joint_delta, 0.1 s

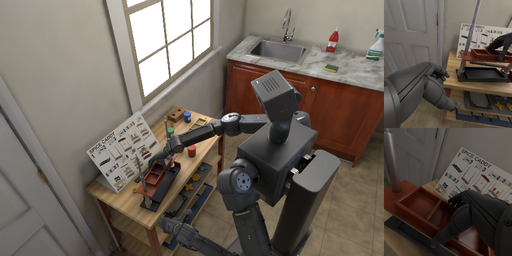R joints 69 -9 -94 48 60 -37 48, 575 200 163, -12 27 -95, 90 44 1, 81, tips 13 -11 103, 18 88 104, 3 90 106, -11 90 102, -23 88 86. L joints -48 12 30 131 52 -38 31, 309 332 153, 45 -54 -71, -77 -64 0, 59, tips 12 -5 105, 18 -77 106, 3 -77 105, -10 -77 102, -22 -75 92. Torso joints 832. Base. Camera -238 673 1217, 57 -51 -64, -70 -72 -4

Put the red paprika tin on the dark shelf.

R526526513549503470513494t500508502i500494501m500495500r500495500l500497502 L500500500500499500500499t500500500i500501500m500500500r500500499l499497500 B500500500
